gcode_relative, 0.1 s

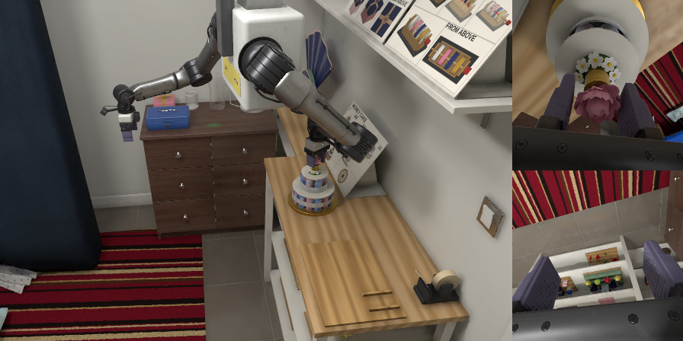R 431 -446 241, 0 0 -100, -24 -97 0, 94. L -266 -61 202, 0 1 -100, 92 40 0, 49. Base. Camera 401 1258 1098, -25 -80 -54, -95 30 0

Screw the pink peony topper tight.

T2 G91 G1 X0.0 Y0.0 Z0.0 A0.1 B0.0 C11.8 S48.5
